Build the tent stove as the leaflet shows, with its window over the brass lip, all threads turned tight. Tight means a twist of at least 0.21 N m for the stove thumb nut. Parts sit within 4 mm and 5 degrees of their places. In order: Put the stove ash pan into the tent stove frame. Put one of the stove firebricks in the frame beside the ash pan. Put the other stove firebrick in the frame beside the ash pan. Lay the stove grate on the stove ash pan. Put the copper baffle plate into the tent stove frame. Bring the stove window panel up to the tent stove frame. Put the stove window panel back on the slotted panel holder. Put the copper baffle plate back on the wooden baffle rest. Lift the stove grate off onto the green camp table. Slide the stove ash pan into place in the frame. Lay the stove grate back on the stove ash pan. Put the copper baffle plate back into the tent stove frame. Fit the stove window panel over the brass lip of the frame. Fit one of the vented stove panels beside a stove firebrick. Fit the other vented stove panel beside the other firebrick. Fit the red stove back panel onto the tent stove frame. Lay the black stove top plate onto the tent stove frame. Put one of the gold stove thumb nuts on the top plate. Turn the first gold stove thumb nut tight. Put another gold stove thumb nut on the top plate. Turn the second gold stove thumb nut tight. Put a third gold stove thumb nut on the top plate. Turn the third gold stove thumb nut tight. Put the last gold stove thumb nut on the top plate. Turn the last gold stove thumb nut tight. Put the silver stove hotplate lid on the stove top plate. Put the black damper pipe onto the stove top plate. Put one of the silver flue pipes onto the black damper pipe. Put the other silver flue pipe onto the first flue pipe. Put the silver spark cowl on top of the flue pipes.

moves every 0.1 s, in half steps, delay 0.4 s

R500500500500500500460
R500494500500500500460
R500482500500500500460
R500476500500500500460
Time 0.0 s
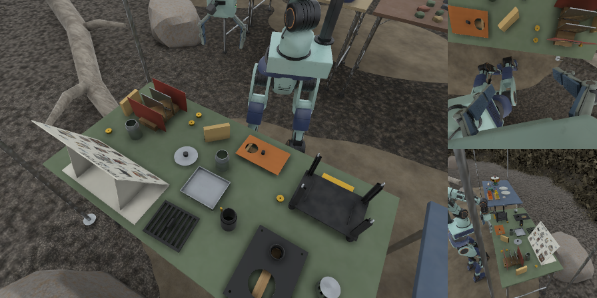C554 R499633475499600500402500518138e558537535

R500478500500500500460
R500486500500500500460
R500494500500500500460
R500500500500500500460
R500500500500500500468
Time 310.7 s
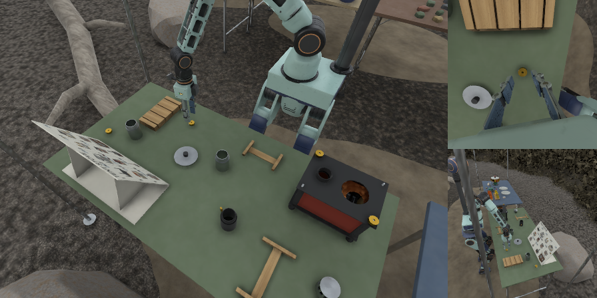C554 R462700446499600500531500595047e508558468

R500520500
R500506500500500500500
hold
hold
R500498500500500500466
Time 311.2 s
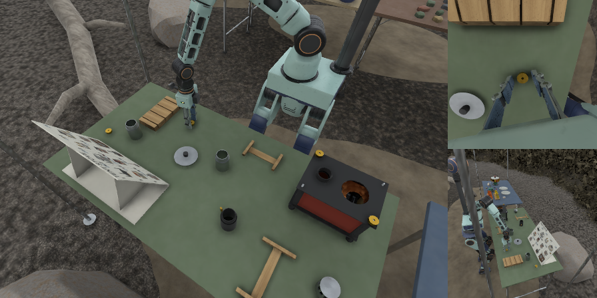C554 R462711446500600500530500596047e503565466

hold
R500500500
hold
hold
hold
R500498500
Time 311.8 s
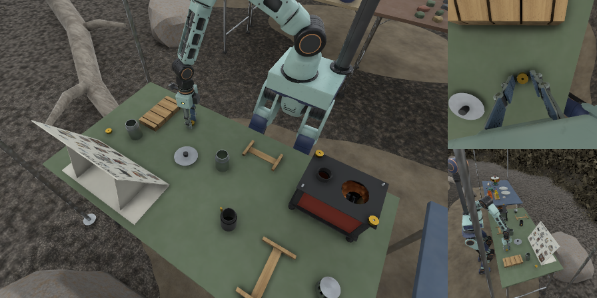C554 R462711446500600500529500596036e502566465

R500484500
R506466497500498500500e517478511
R523452487500492500500
R542444475500482500500
R568448456500470500500
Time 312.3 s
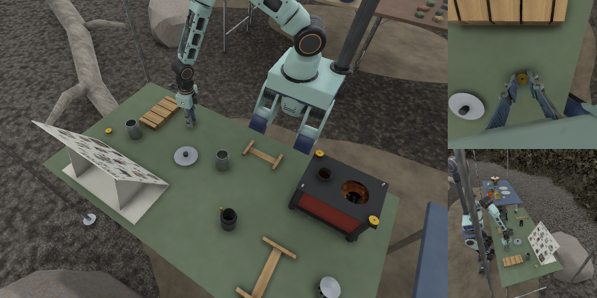C554 R462711446500600500529500596025e502566465

R589458442501460498500
R600464437501452498500
R604464435501446498500e546456472
R602466438499444497500
R600466437499440497500
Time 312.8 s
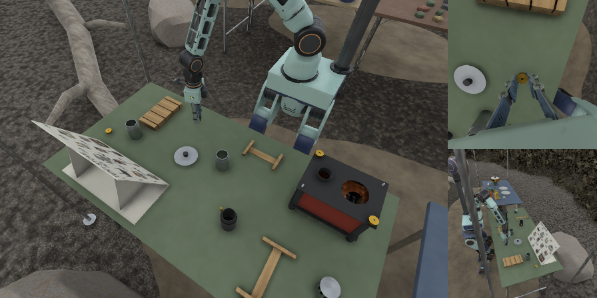C554 R473698439499600500513500599025e511554465

R601464436499436497500
R601464436501434498500
R601466436499432497500
R601466436499430497500e539480486
R601464436499428497500e535482489
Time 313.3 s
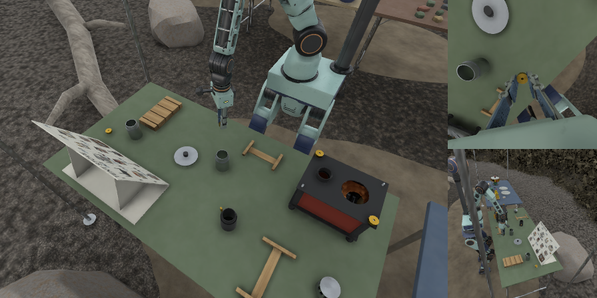C554 R501688421499600500461499592025e525542456

R599466435499428497500e532486487
R599466435499426497500e524490485
R601466436499426497500e515494485
R599466436499428497500
R600466433499426497500
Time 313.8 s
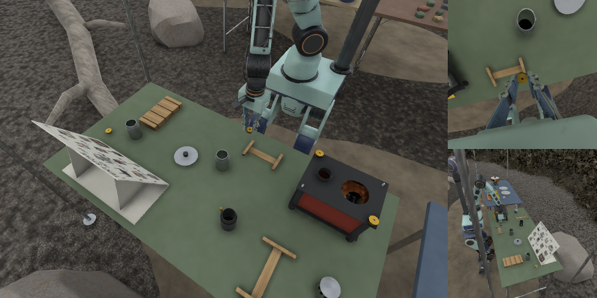C554 R529678404499600501413498550025e538534450

R601464431499426497500
R601464431500426496500e477518458
R600466433500430496500e471526447
R601468431499430497500e476528433
R603472432499430497500
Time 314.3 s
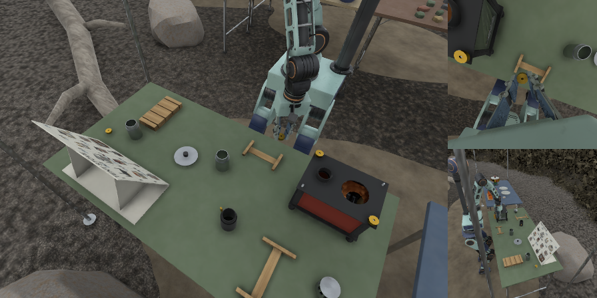C554 R556669387498600501401498483025e543533444

R602474434499432497500
R605476433499434497500
R605476433498438499500e517544407
R603478432498442499500
R603478432499446497500
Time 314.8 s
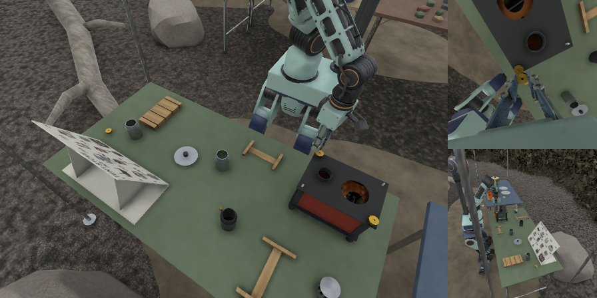C554 R584661369499600501433500426025e539539427

R601478436499450497500
R598480438498454499500e552546426
R580494449498464499500
R562508460496474498500
R536520474496486498500
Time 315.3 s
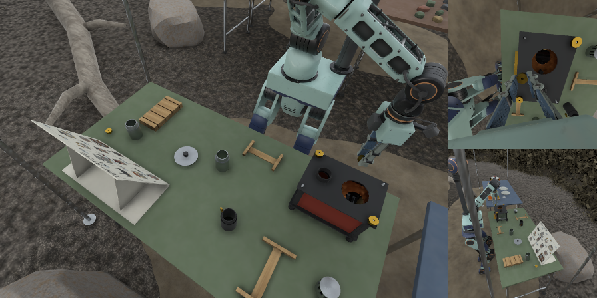C554 R612654351499600501482501402025e546551402

R514524490
R503516499
R500504500
hold
hold
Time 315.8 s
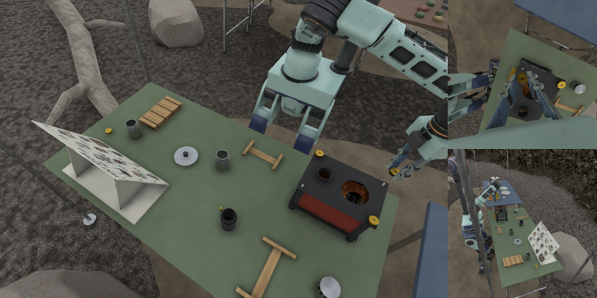C554 R629656341499600500508500400025e559561387

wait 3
R500516500
R500532500
R500536500
R502530501
R502524501
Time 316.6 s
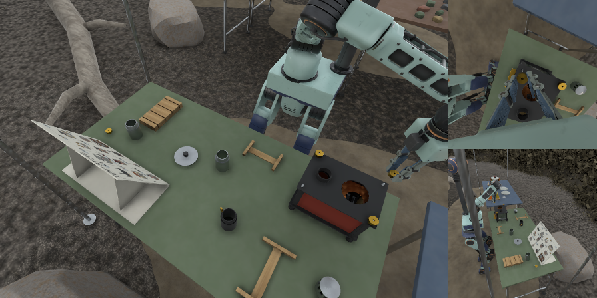C554 R629657341500600500508500400025e559562386

R500520500e500514491
R500516500
R500514500
R500514500
R500514500
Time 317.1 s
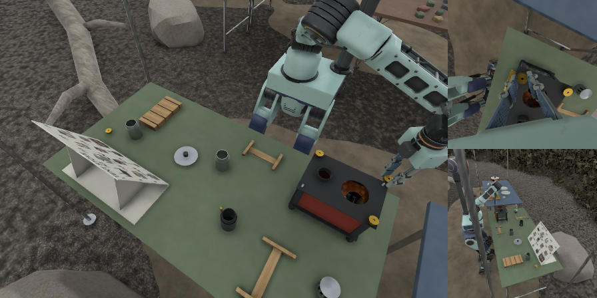C554 R630665341499600500508500400025e560565384

R500508500
hold
R500500500
hold
hold
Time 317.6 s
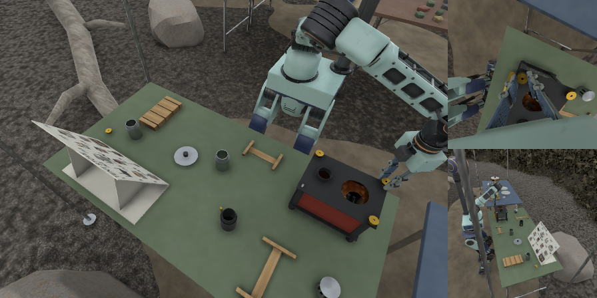C554 R630669341499600500508500400025e560567383

hold
R500504500500516500500
R500510500500534500500
R500508500499552502500
R500504500499566502500e513488505
R500504500502582501500
R500504500500594500500
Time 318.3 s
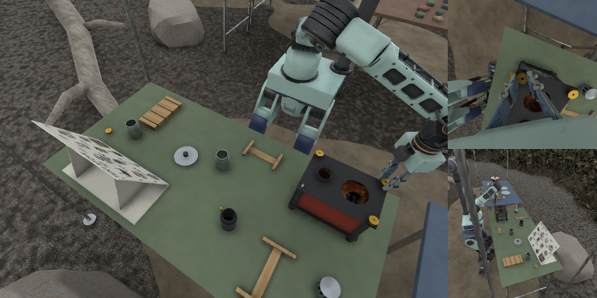C554 R630670341500600500499500400025e560567383

R500506500499598502500
R500506500501600503500
R500506500501600503500e526480511
R499506502499600502500
R497506501499598502500
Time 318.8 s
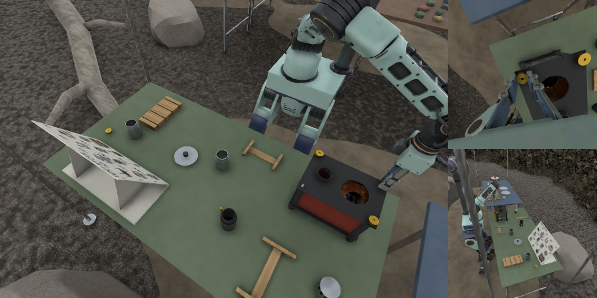C554 R630670341500600500434499425025e564562385

R497506501501598503500
R497506501501600503500e528486512
R497506501501600503500
R497506501501598503500
R497506501501600503500
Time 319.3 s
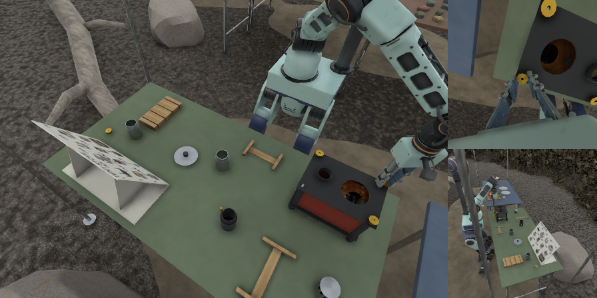C554 R630670341500600500400500507025e572556389

R497506501501598503500e530490511
R497506501501600503500
R497506501501600503500
R497506501501596503500
R497506501501582503500e524496506
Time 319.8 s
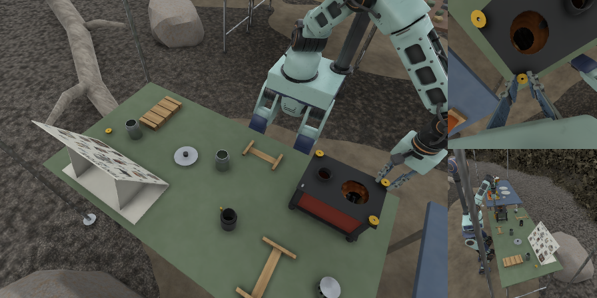C554 R630670341500600499446501584025e579551393

R497506501501564503500
R497506501501536503500
hold
R497506501502502501500
hold
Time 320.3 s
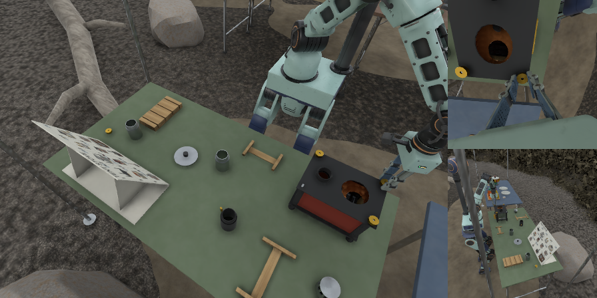C554 R630670340500600499526501597025e586548397

R497506501502500501512
R497506501502496501500
R497506501502490501500
R500502500500474500500
R500500500500456500500
R499500502500432500500
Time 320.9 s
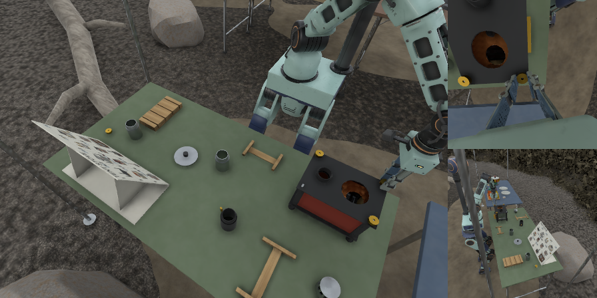C554 R630670340500600499536501593025e588548397

R500500500500408500500
R500500500501398498500e466514482
R500500500501398498500
R500500500501398498500
R502500501500396500500e468518483
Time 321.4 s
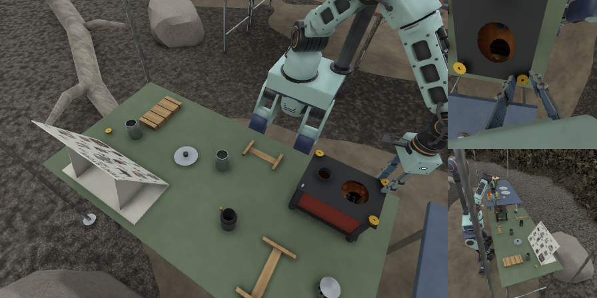C554 R630671341499600500503500600037e586549396

R501500498500394500500
R500500500501398498500
R500500500501396498500
R499500502501396498500e468522483
R500500500500396500500
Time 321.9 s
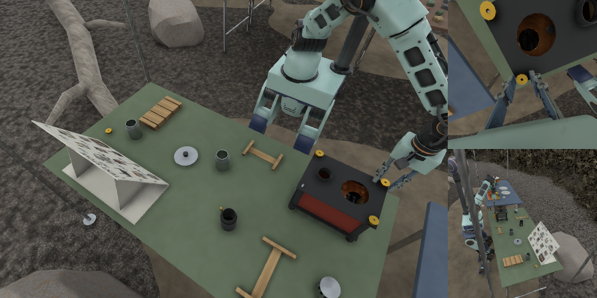C554 R630671341499600499419500559037e577553392

R500500500500398500500
R502500501500396500500e471528483
R500500500501396498500
R498500499501398498500
R500500500500396500500
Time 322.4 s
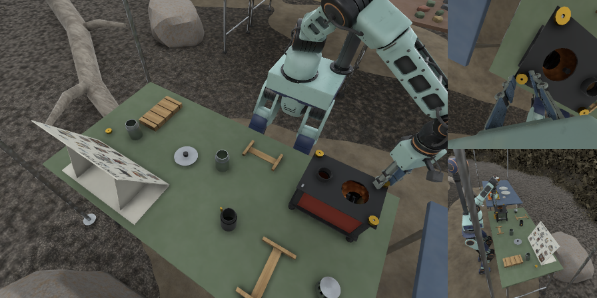C554 R629671341499600500405499468037e569558387

R500500500500396500500e479530484
R500500500500396500500
R501500498501396498500
R502500501500394500500e480532487
R500500500500396500500
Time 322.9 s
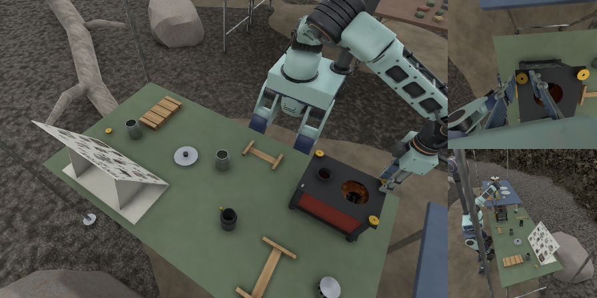C554 R630671341499600500473499404037e562565383

R500500500501400498500
R500500500501414498500
R498500499500434500500e489522492
R500500500500462500500
hold
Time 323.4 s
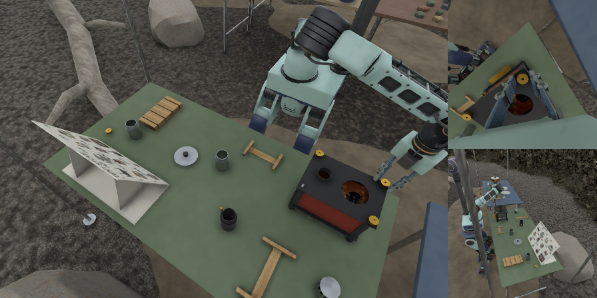C554 R630671341499600500565501424037e557573380

hold
R502500501500500500477
hold
hold
hold
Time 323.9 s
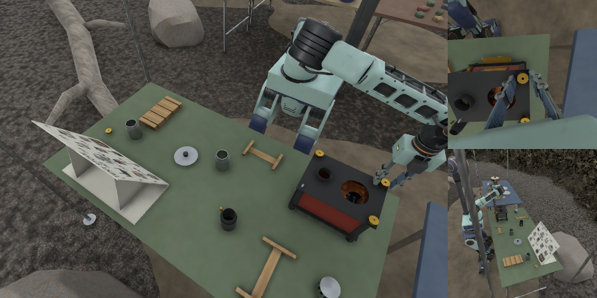C554 R629671340499600500593501464037e554578378

hold
hold
R500500500500504500500
R499500502500524500500
R499500502500548500500
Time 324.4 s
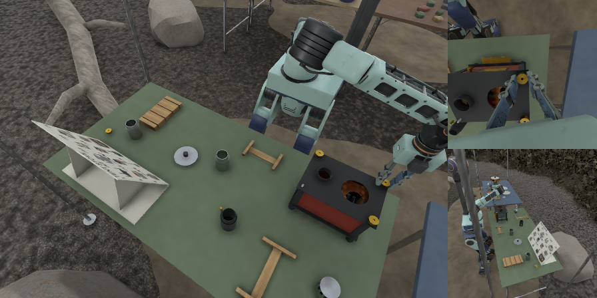C554 R630671341499600500594501465025e554578378

R499500502499574502500
R499500502499592502500e513476509
R499500502499602502500
R500502500500604500500
R500502500501602503500e521472511
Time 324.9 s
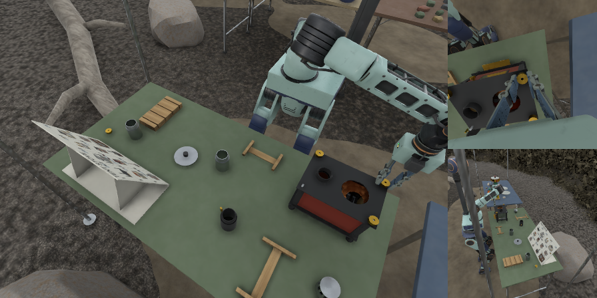C554 R630671341499600500582500443025e555576379

R500502500501604503500
R499502502500602500500
R499502502500602500500e520476513
R500502500501604503500
R500502500501604503500
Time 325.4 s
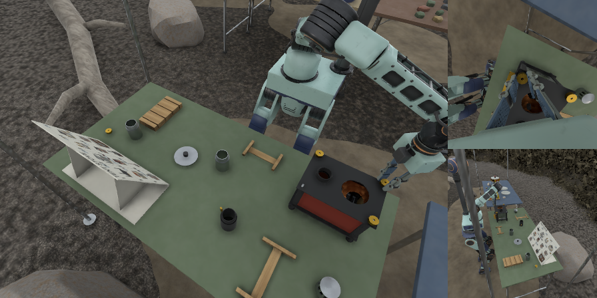C554 R630671341499600500501500400025e560568382

R500502500501604503500e525476513
R499502502499604502500
R497502501499602502500
R497502501501602503500
R497502501501604503500e529482513
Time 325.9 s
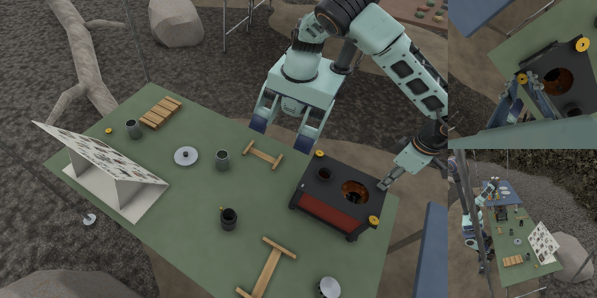C554 R630671341499600500418499442025e566561386

R497504501501604503500
R497504501501602503500
R497504501501604503500
R497504501501604503500e530488511
R497504501500602504500
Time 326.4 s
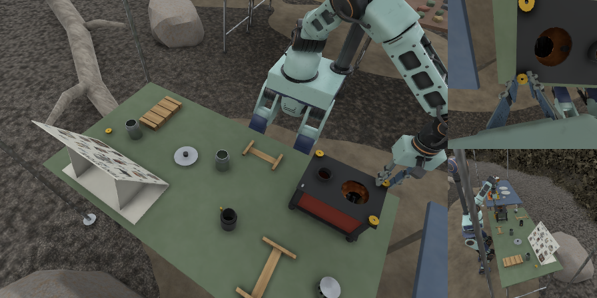C554 R630670341500600500406500535025e573555390

R497504501501604503500
R497504501501600503500
R497504501501586503500e525496508
R497504501501568503500
R497504501501538503500
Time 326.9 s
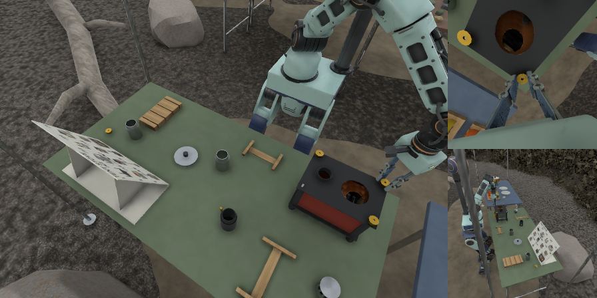C554 R630670341500600499475501597025e581550394

hold
hold
R497504501502496501512
R497504501502488501500
R500502500502474501500
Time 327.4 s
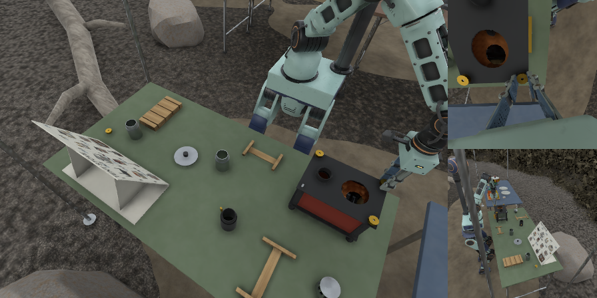C554 R630670340500600499534501594025e587548397

R500498500500456500500
R500500500500430500500
R500500500500408500500
R500500500501398498500e466514482
R500500500501396498500
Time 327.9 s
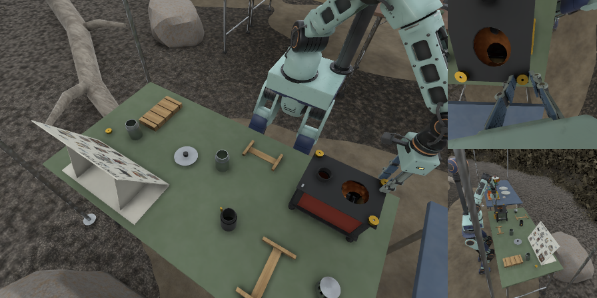C554 R630671341499600500521500598037e587549396

R500500500501398498500
R502500501501396498500e468518483
R500500500500398500500
R498500499500396500500
R500500500501396498500e466522482
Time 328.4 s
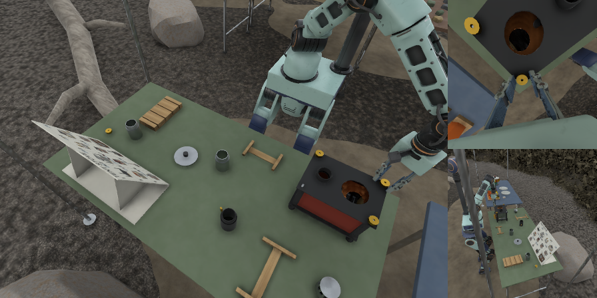C554 R629671341499600500438500579037e580551393

R500500500501396498500
R500500500501398498500
R502500501500396500500e471526483
R501500498500396500500
R501500498501398498500
